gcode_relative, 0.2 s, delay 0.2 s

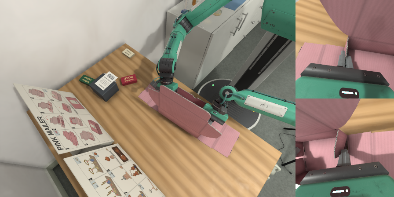R 625 -274 32, 36 31 -88, 17 -95 -27, 0. L 626 -37 37, 74 5 -68, 7 -100 0, 2. Base. Camera 952 -47 770, -33 -37 -87, -68 73 -6

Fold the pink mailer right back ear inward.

T1 G91 G1 X15.2 Y15.0 Z0.4 A-2.2 B-0.2 C-1.1 S0.0
T2 G91 G1 X0.1 Y0.3 Z-0.1 A0.0 B0.0 C0.0 S0.0
